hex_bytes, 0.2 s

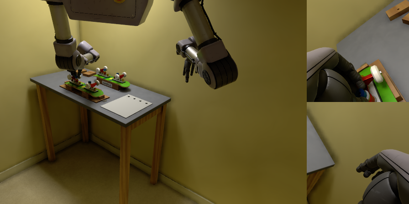R 209 342 1077, 0 100 0, 10 0 100, 96, tips 15 -12 123, 26 105 124, 5 106 125, -16 106 122, -40 102 103. L -467 470 1316, 0 100 0, 85 0 -52, 13, tips 15 -32 125, 22 -61 125, 5 -60 126, -11 -40 66, -27 -38 59. Base. Camera 1348, 4 43 90, 100 -8 0

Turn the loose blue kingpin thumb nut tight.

8008008008008008000008008008008008008008008008008008008008008008007F280A8087FC7FBD38FFF7FF7C57E97FF8207F48008207F38027FD7E28018037E8800800800
